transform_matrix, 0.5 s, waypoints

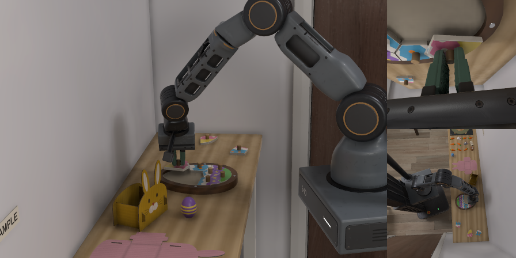R 459 -296 55, -6 -36 -93, 99 -15 -1, 11. Base. Camera 617 1336 690, -12 -94 -32, -99 13 -3
matrix: 0.135 0.989 -0.061 0.459 0.923 -0.148 -0.356 -0.296 -0.362 -0.008 -0.932 0.055; gripper: 0.011
base: 0.000 0.000 0.000

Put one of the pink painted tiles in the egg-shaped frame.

matrix: 0.138 0.989 -0.061 0.460 0.922 -0.151 -0.355 -0.294 -0.361 -0.007 -0.933 0.050; gripper: 0.000
